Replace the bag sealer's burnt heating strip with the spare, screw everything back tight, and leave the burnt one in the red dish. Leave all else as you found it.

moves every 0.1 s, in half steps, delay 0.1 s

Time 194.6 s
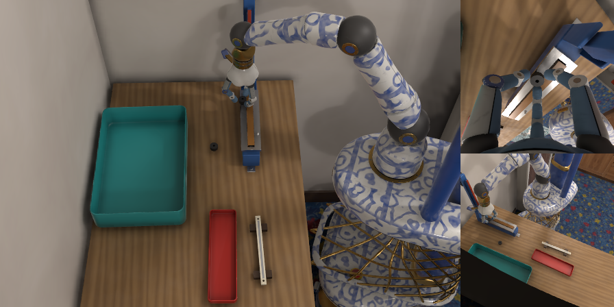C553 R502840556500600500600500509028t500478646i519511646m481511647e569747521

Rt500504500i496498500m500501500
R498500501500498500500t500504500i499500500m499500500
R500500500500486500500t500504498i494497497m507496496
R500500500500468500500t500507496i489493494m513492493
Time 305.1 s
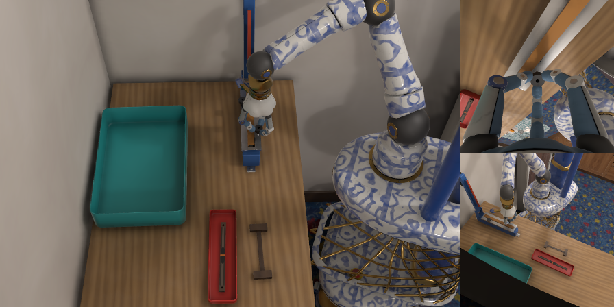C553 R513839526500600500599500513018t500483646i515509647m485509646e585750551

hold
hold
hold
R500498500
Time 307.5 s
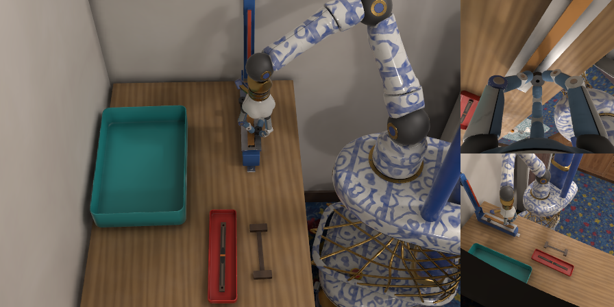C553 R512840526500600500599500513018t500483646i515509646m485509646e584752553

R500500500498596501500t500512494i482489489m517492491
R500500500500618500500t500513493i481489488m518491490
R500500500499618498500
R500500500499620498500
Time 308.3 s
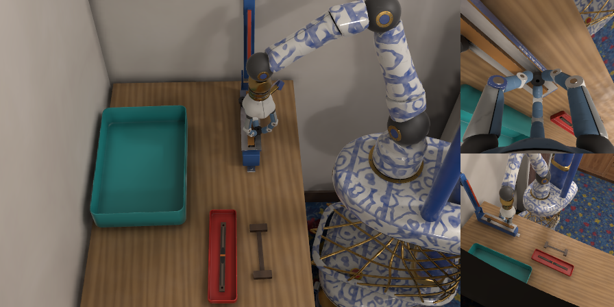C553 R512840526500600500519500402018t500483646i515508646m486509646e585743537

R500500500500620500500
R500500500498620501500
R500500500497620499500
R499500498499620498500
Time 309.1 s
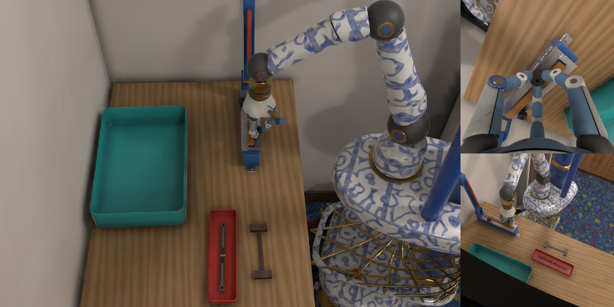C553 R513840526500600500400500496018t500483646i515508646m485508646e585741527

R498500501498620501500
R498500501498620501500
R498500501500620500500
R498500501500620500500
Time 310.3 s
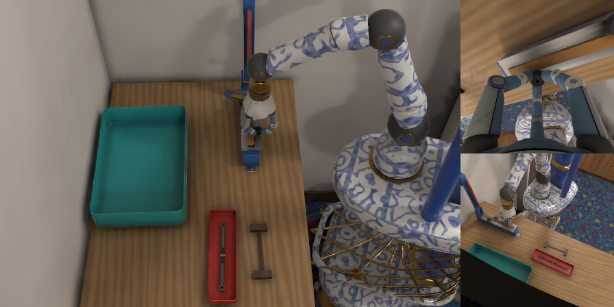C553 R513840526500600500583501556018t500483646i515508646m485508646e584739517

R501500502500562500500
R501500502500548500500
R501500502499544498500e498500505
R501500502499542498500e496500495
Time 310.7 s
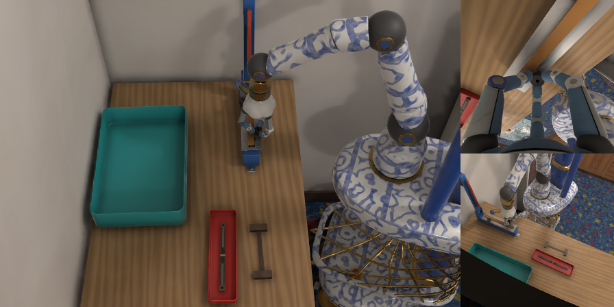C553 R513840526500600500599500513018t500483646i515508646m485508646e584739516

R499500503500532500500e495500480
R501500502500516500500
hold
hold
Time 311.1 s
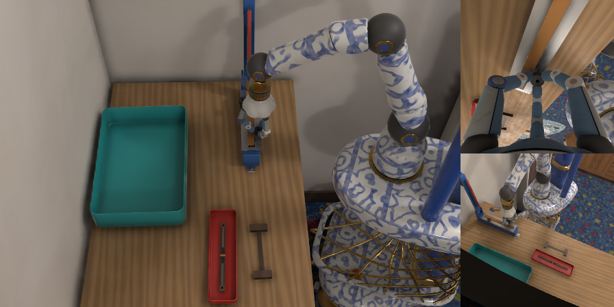C553 R513840526500600500600500495018t500483646i515508646m485508646e583739514

R500500500
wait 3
Rt500512494i483491490m516493492
R501500502500498500500t500505498i493496497m507497497
R501500502500486500500t500499500i501500500m499500500
R500500500501470502500t500499500i501500500
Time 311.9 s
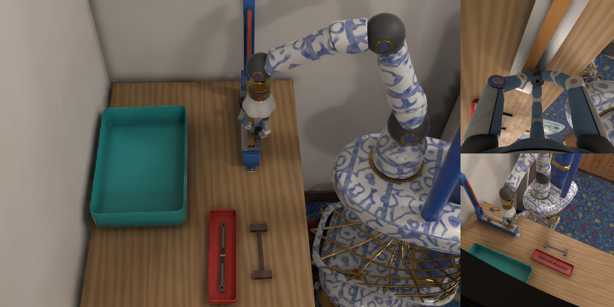C553 R513840526500600499600500495018t500483646i515509646m485508646e583739514

R500500500501436502500t500499500i502501500m499501500
R500500500502402499500t500498500m499502500
R499500503502386499500i502500500
R498500501500382500500
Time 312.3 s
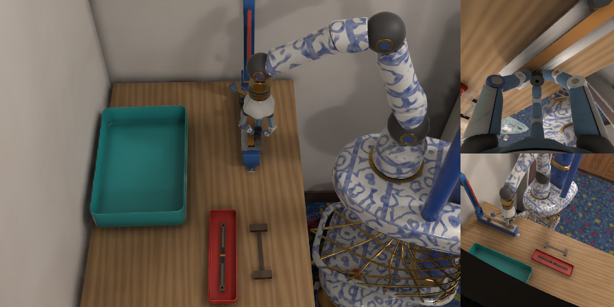C553 R513840527500600500588500547024t500480646i517510647m482510646e583739515

R500500500501382502500i502501500m499501500
R500500500501382502500
R501498502500382500500
R500498500500382500500t500499500
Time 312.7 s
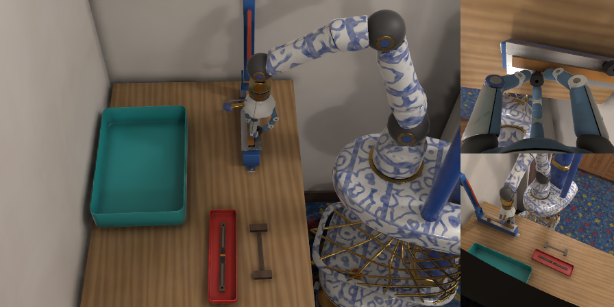C553 R512840526500600500523500597026t500480646i519511647m481511647e584739517

R500500500500382500500t500499500
R502500499500382500500
R500500500500384500500
R500500500501384502500t500499500
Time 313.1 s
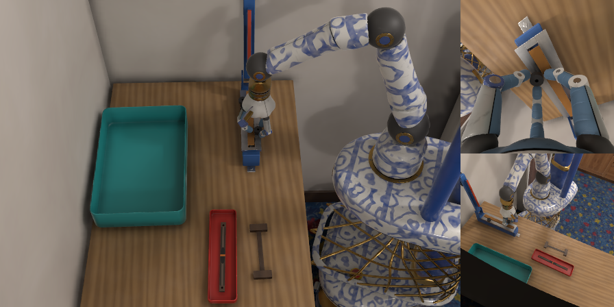C553 R513840527500600500442500582027t500479646i519511647m481511647e584739519

R500500500501382502500
R501498502502382499500
R500500500502382499500
R500500500500382500500
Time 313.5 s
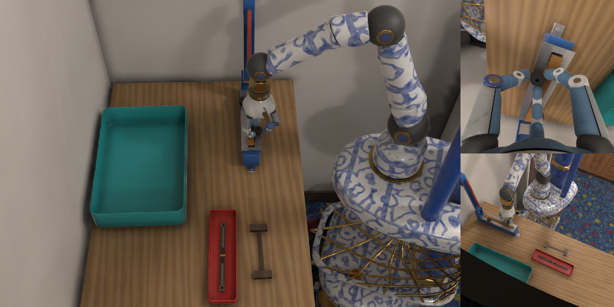C553 R513840527500600500401500511028t500478646i519511647m481511647e584740521

R502500499500382500500e505502520
R501498502501384502500
R501500502501382502500
R500500500500382500500
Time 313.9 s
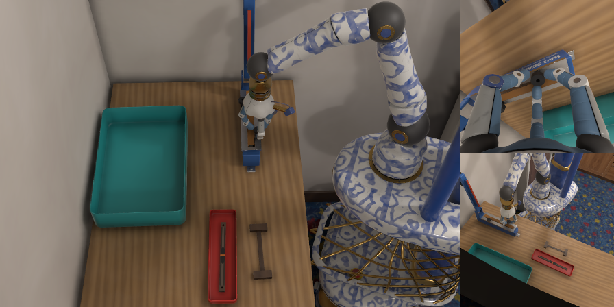C553 R513840527500600500426500433028t500478646i519511647m481511647e585740524

R500500500502382499500
R500500500502384499500
R500500500501382502500
R500500500500382500500
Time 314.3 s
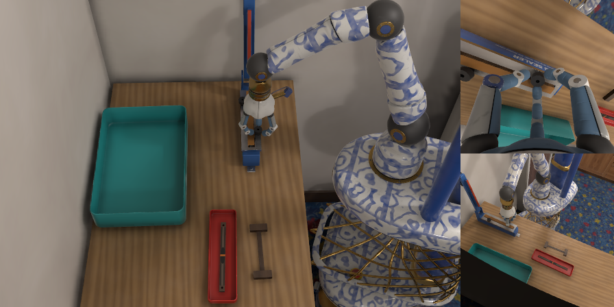C553 R513840527500600500501500400028t500478646i519511647m481511647e585741528

R500498500500384500500
R500498500500382500500
R500500500501382502500e503508531
R500500500501382502500
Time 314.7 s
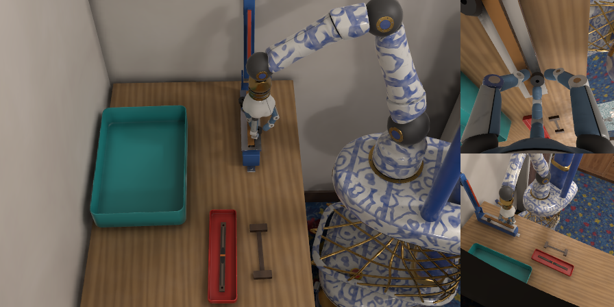C553 R513840527500600500576500435028t500478646i519511647m481511647e585742532

R500500500500384500500
R502500499500390500500e499524560
R500500500500430500500
R499498503500474500500
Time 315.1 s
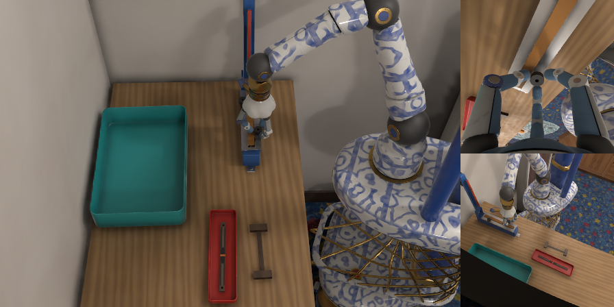C553 R513840527500600500600500509028t500478646i519511647m481511647e585745541

R499500498500496500500
hold
Rt500502501i497499500m502499500
Rt500504501i495497500m504498500e501504511
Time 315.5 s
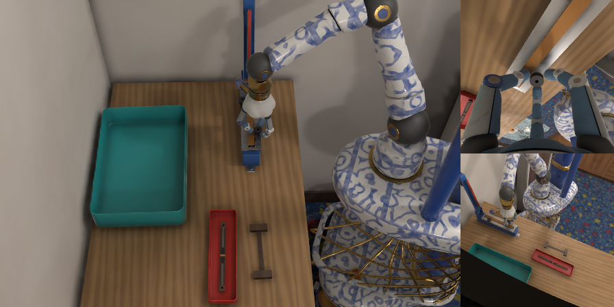C553 R513840527500600500599500513028t500478646i519511647m481511647e585746544

Rt500504500m504498500
R500500500t500506500i495497500m505497500
R499500498500502500500t500501500i495497500m500500499
R500500500500514500500t500506497i493496496m508496496
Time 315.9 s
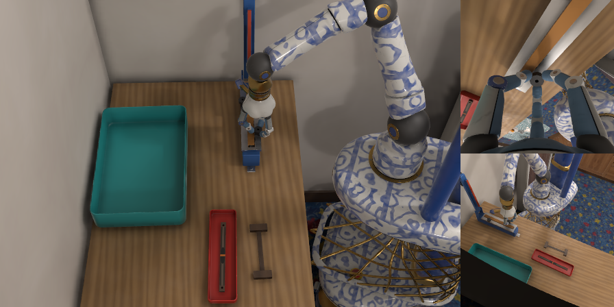C553 R513840527500600500599500513021t500482647i515509648m483510648e585747545

R500500500500532500500t500510494i486492491m514492492
R500500500500566500500t500513494i484491490m517490491
R500500500500596500500t500510495i486493492m513491493
R500498500500614500500t500511495i486492492m514490492
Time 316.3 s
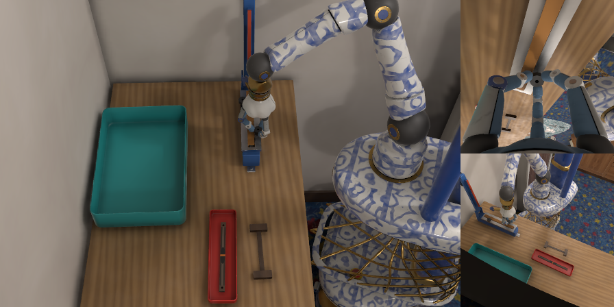C553 R513840527500600500598500479018t500483646i514508646m485510646e585745542

R500498500500618500500t500512494i484491490m515489491
R500498500500618500500t500514494i482490489m517488490
R500498500500618500500t500514493i481489488m518487489
R498498501500618500500
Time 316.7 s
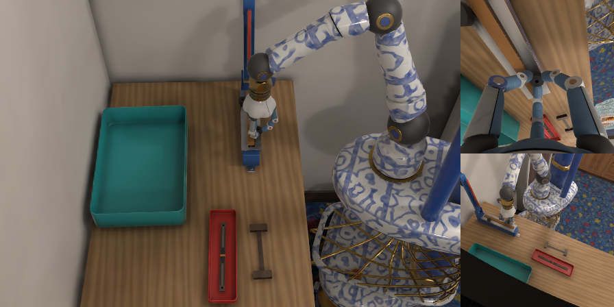C553 R513841526500600500550500413018t500483646i514508646m485510646e586742534

R499498503500618500500
R499498503498616501500
R499498503498618501500
R499498503499618498500
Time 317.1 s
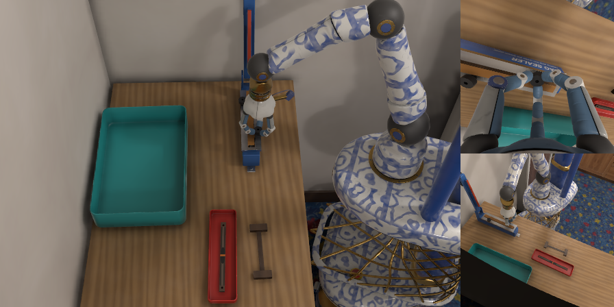C553 R513841526499600500468500405018t500483646i514508646m485510646e585741529

R499498503499618498500
R499498503500618500500e499500489
R499498503500616500500
R499498503499618498500
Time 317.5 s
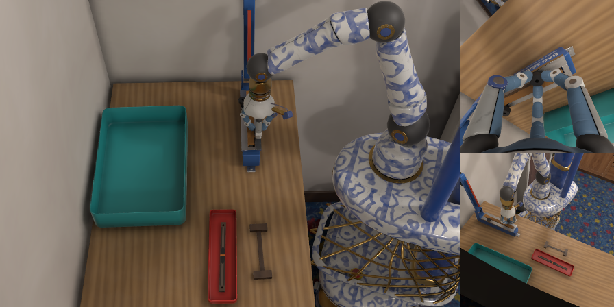C553 R513841526500600500412500452018t500483646i514508646m485510646e585740525

R501498502497618499500m516487490
R501498502500616500500
R501498502500618500500
R501498502500618500500
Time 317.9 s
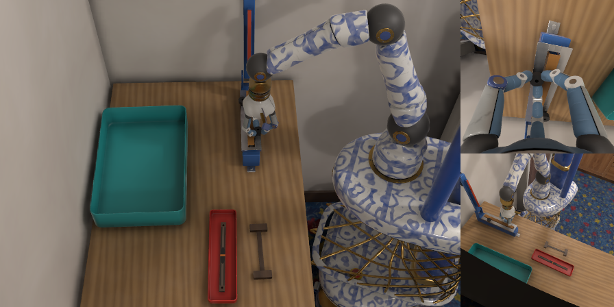C553 R512841526500600500406500534018t500483646i514508646m485509646e584740522

R501498502500618500500
R501498502500618500500
R501498502498616501500
R500498500498618501500
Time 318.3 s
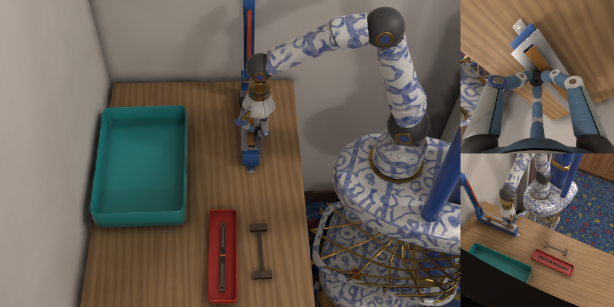C553 R512841527500600500473500596018t500482646i514508646m485509646e584740520

R500500500499618498500
R500498500499616498500
R500498500500618500500
R500498500500618500500
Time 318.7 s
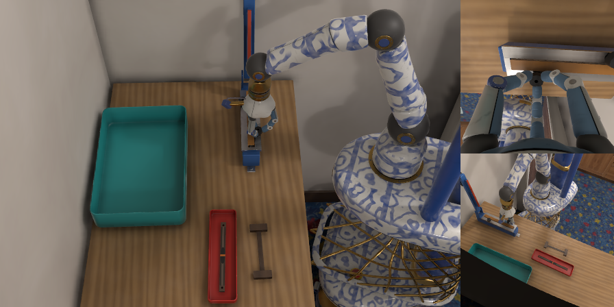C553 R512841527500600500545500589018t500482646i513508646m485509646e584740517

R499498498500616500500
R499500498500604500500
R499498498500592500500
R499498498498576501500
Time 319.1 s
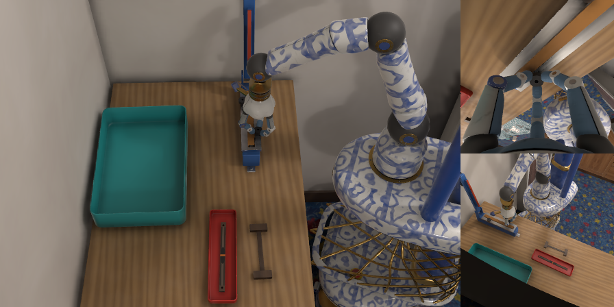C553 R513841527500600500598500521018t500482646i513508646m485509646e583739515

R497498499500544500500
hold
R497498499
hold
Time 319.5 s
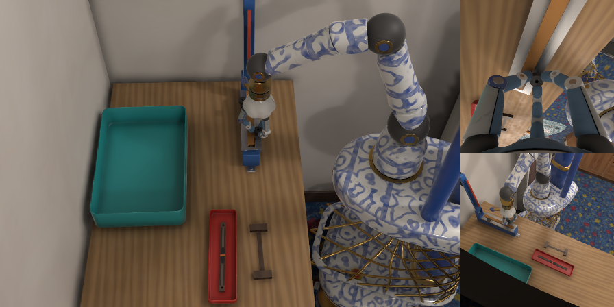C553 R513841527500600500600500494018t500483646i513508646m485509646e583739514

R500500500500500500500
hold
Ri483488489m516487489
hold
R500500500500500500500
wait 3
R499498498500498500500t500513494i485490491m514489492
R497498499500496500500t500505498i494496497m506495497
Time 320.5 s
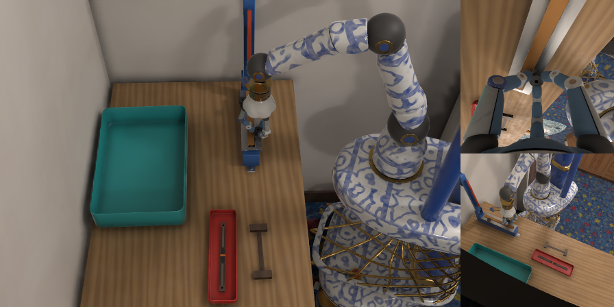C553 R513841527500600500600500493018t500482646i513508646m484509646e583739514

R497498499501486502500t500499500i501500500m499500500
R499500498501468502500i501500500m499500500
R500500500500434500500t500498500i501500500m499501500
R498500501500402500500t500498500i501500500m498501500
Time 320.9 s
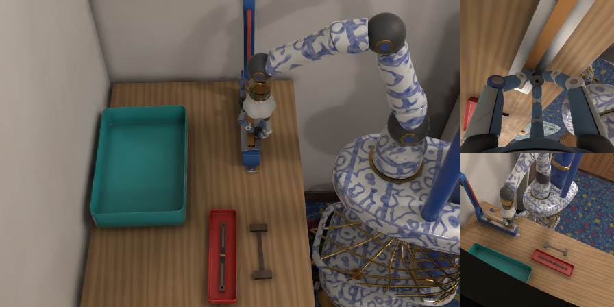C553 R513841526500600500600500505022t500481646i515510647m483509647e584739514

R498500501500386500500t500497500i502499499
R500500500501382502500t500498500
R500500500501382502500t500500499
R500498500502382499500t500501500
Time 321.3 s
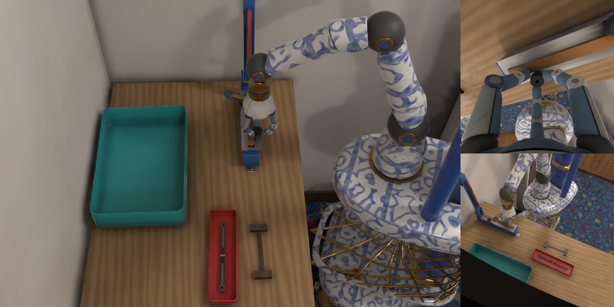C553 R512841526500600500576500564025t500478646i516510646m481510647e584739516

R500498500502384499500i501501500
R501500502500384500500t500499501i502501501m500501500
R501500502500382500500t500499500
R500500500500382500500
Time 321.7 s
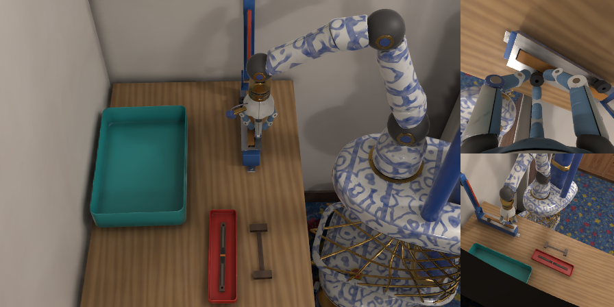C553 R512841526500600500503500600026t500479646i518510646m481510647e584740518

R500500500500382500500i501501500
R500500500501382502500
R500500500501382502500
R500498500500382500500m499500500
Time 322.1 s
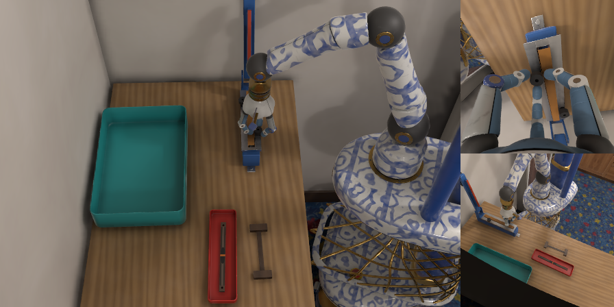C553 R513841527500600500426500568028t500478646i519511647m481511647e584740520

R500500500502382499500
R500500500502382499500
R502500499500382500500
R501498502500382500500
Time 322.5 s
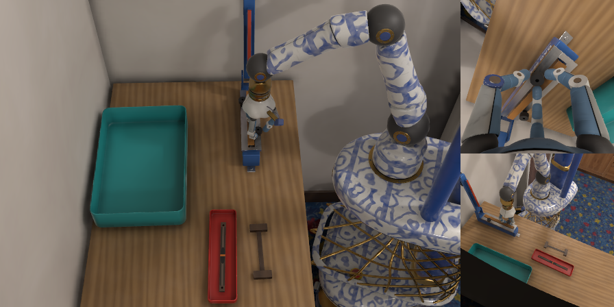C553 R513841527500600500402500479029t500478646i519511647m480511647e584740522

R500500500501382502500e503502521
R500500500501384502500
R501500502500384500500
R502498499502382499500
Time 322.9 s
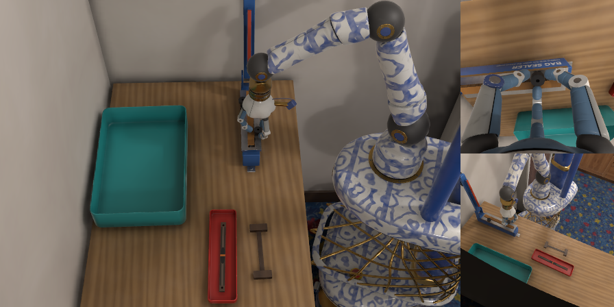C553 R513841527499600500451500413029t500478646i519511647m480511647e585740526

R500500500503382501500
R500500500501384502500
R500500500500384500500
R500500500500382500500
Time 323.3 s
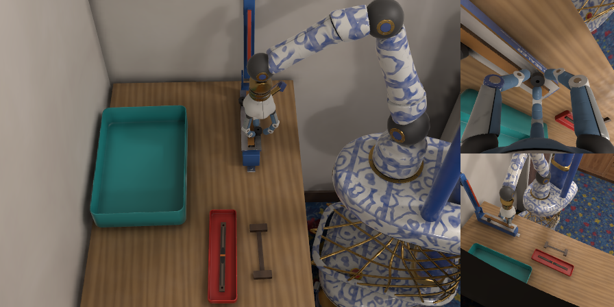C553 R513841527500600500532500405029t500478646i519511647m480511647e585741530

R499500498500382500500
R500500500500384500500e501512535
R500500500501384502500
R500500500501390502500e501524561
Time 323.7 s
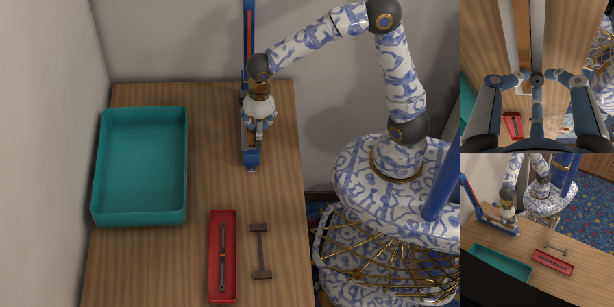C553 R513841526500600500592500461029t500478646i519511647m480511647e585743536

R500498500500430500500
R499498503500472500500
hold
hold
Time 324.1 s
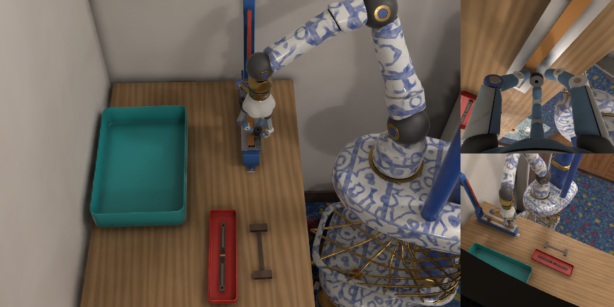C553 R512841527500600500599500513029t500478646i519511647m480511647e585746544

Rt500502500i497498500m503499500e501506511
R500500500500502500500t500504500i495497500m505498500
R500500500t500504500m505498500e499508516
R499500498500502500500t500504500i495497500m505497500e499508516
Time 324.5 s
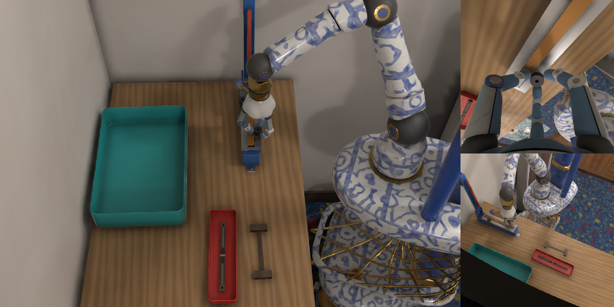C553 R513841527500600500599500513024t500480646i517510647m482510647e585747545

R500500500500512500500t500502500i499499499m500500499
R500500500500532500500t500505498i492495496m508495496
R500500500500566500500t500510495i485492492m514491492
R500500500500598500500
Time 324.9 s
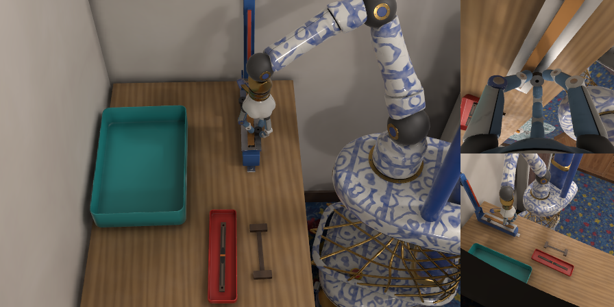C553 R512841527500600500600500502020t500482647i516509647m484510647e585747546

R500500500500614500500t500510495i485493492m514490492
R500500500498618501500t500511495i483492491m515489491
R500498500498618501500t500513493i481491489m517488489
R500498500500618500500i480490488m518487489
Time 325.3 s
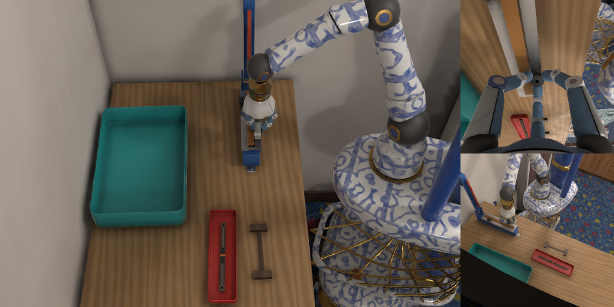C553 R513841526500600500574500433018t500483646i515508647m486510646e586744538

R498498501499618498500
R499498503499618498500i481490489m517487489
R499498503500618500500
R501498502500616500500
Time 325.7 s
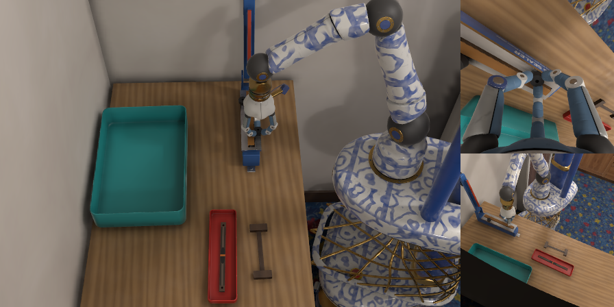C553 R513841526500600500498500400018t500483646i515509646m486510646e585742531

R499498503500618500500
R499498503500618500500
R499498503500618500500
R499498503498618501500
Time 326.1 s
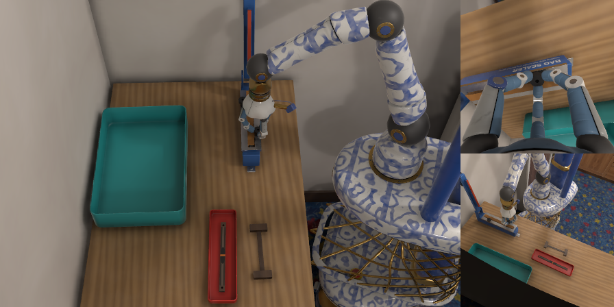C553 R513841526500600500424500435018t500483646i515508646m486510646e585740526

R499498503497618499500
R501498502499616498500m515486490
R501498502499618498500
R501498502500618500500
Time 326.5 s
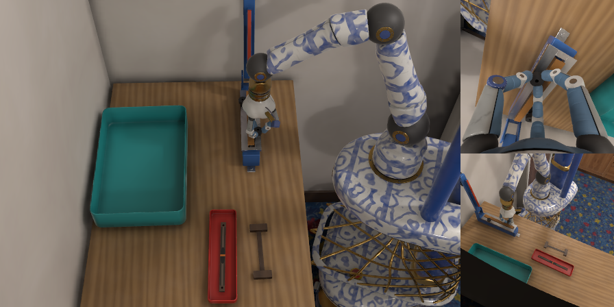C553 R512841526500600500401500513018t500483646i515508646m486509646e584740523

R501498502500618500500
R501498502500618500500
R500498500500616500500
R500498500500616500500
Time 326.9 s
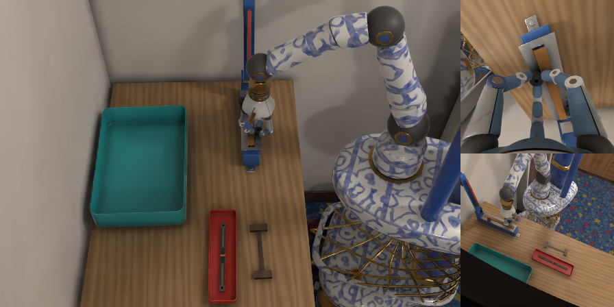C553 R512841527500600500445500583018t500482646i514508646m486508646e584740520

R500498500498618501500
R500498500498618501500
R502498499497618499500
R501498497499618498500
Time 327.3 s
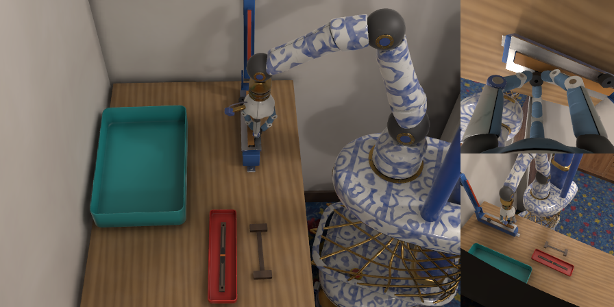C553 R512841527500600500525500597018t500482646i514508646m485508646e584740518

R499498498500618500500
R499498498500616500500
R499498498500604500500
R499498498500590500500e500500500
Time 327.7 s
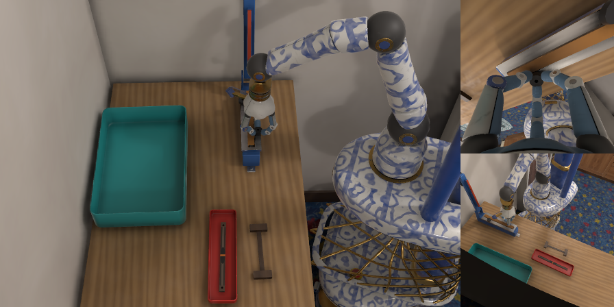C553 R513841527500600500589500546018t500482646i514508646m485508646e583739515

R499498498500574500500e500500491
R497498499498546501500
hold
hold
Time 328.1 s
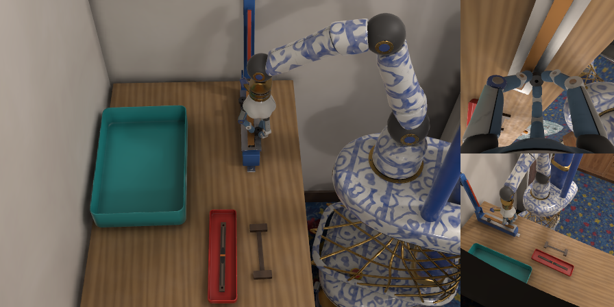C553 R513841527500600500600500495018t500482646i514508646m485508646e583740513

R500500500500500500500
hold
Rt500514493i483489489m517487489
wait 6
Rt500510496i488493494m511491494
R497498499500496500500t500502499i497498499m503498499
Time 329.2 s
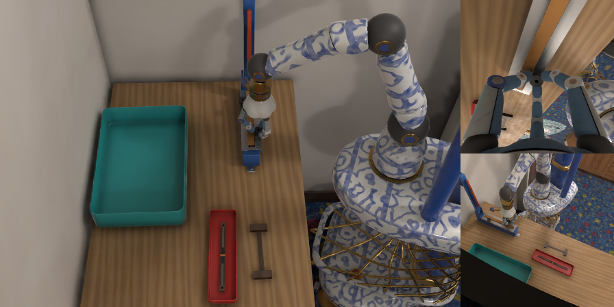C553 R513841527500600499600500494018t500482646i514508646m485508646e583739514

R497498499502486499500t500499500i501500500m499500500
R497498499503468501500t500499500i501500500m499500500
R499500498501434502500t500498499i501500499m499500499
R500500500500402500500t500497500i501500499m498501499
